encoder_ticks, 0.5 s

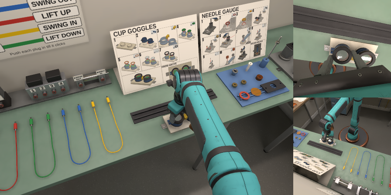R joints 12 -8 112 0 75 141, 559 -107 55, 0 0 -100, 45 -89 0, 58. Camera 152 186 821, 56 -21 -80, -30 -95 3
2186,1960,3327,2050,2902,3655,58

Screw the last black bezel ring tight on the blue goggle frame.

2186,1959,3323,2050,2907,3673,73
